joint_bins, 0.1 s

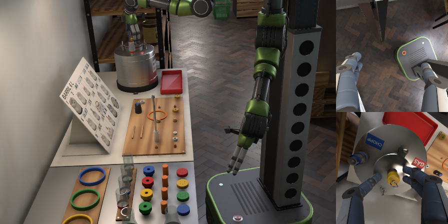R joints 27 14 88 -25 -76 -135, 518 -486 250, -2 7 -100, -33 94 7, 45, tips 0 -31 146, 12 31 147, -12 31 147. L joints 58 -5 64 15 -107 -8, 240 339 12, 21 -27 -94, -52 -84 12, 126, tips 0 75 145, 12 -74 147, -12 -74 147. Torso joints 817. Base. Camera 670 1498 868, -14 -87 -47, -98 19 -6

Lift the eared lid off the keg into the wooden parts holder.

128 128 128 128 128 128 79 128 132 128 128 124 128 128 124 128 128 128 128 128 128 128 255 128 128 128 128 128 128 128 128 128 128 128 128 128
